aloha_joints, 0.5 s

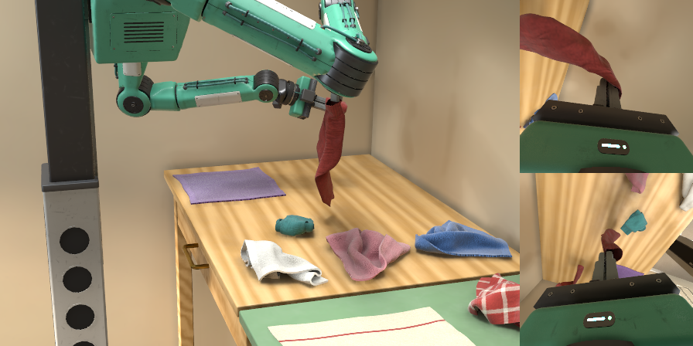R joints 61 20 -71 103 62 -100 135, 529 -14 468, 4 4 -100, -86 -50 -5, 2. L joints -2 22 -16 107 -7 -31 142, 625 254 377, 94 -10 -33, 34 33 88, 2. Torso joints 885. Base. Camera -136 -1748 846, 25 92 -30, 97 -26 0
[-0.029, 0.391, -0.277, 1.861, -0.129, -0.534, 2.471, 0.02, 1.060, 0.348, -1.243, 1.794, 1.090, -1.748, 2.349, 0.02, 0.885, 0.000, 0.000, 0.000]

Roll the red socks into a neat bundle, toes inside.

[0.005, 0.279, -0.146, 1.751, -0.172, -0.448, 2.521, 0.00, 1.071, 0.221, -1.232, 1.642, 1.039, -1.742, 2.453, 0.03, 0.885, 0.000, 0.000, 0.000]
